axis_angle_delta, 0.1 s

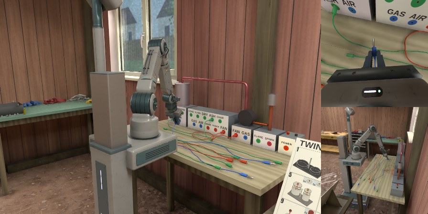R 554 192 71, 49 9 -86, 19 -98 1, 12. Base. Camera -765 -890 522, 71 67 -19, 68 -73 -2

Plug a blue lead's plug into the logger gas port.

position: 1.7 -1.9 -0.7; rotation: -0.02 -0.03 -1.00 8.5; gripper: 0.8
base: 0.0 0.0 0.0
